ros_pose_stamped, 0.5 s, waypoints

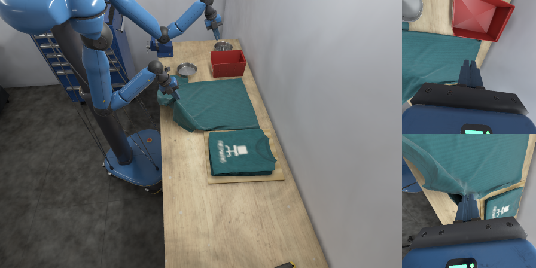R 365 -149 1084, 42 0 -91, 91 -1 42, 3. L 650 221 1203, 32 -15 -93, 95 5 32, 4. Base. Camera 349 -1059 1991, 10 58 -81, 99 -14 3
right_pose: {position: {x: 0.3654, y: -0.1492, z: 1.0843}, orientation: {x: 0.693, y: 0.689, z: 0.151, w: 0.151}}
right_gripper: {position: 0.0028}
left_pose: {position: {x: 0.6498, y: 0.2206, z: 1.2032}, orientation: {x: 0.688, y: 0.703, z: 0.061, w: 0.171}}
left_gripper: {position: 0.0040}
base: {forward: 0.0000, left: 0.0000, turn_left: 0.000}

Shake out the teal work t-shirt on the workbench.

right_pose: {position: {x: 0.3944, y: -0.1213, z: 1.1068}, orientation: {x: 0.689, y: 0.684, z: 0.170, w: 0.171}}
right_gripper: {position: 0.0027}
left_pose: {position: {x: 0.6500, y: 0.2207, z: 1.2030}, orientation: {x: 0.688, y: 0.703, z: 0.061, w: 0.171}}
left_gripper: {position: 0.0070}
